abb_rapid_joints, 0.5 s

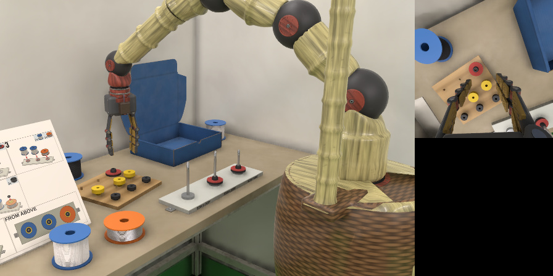R joints -18 46 14 68 -2 51 -150, 740 222 109, 3 -1 -100, -19 -98 1, 64. Torso joints 243. Base. Camera -512 947 596, 72 -63 -30, -66 -76 1
MoveAbsJ [-17.8,45.9,13.5,67.6,-1.7,51.1,-150.1], vmax, fine, tool0;
g_MoveTo 64.1;
Set_torso [243.1];
Set_base [0.0,0.0,0.0];

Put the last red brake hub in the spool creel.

MoveAbsJ [-18.1,54.7,10.7,58.3,0.3,56.1,-152.0], vmax, fine, tool0;
Set_base [-0.2,0.2,0.0];
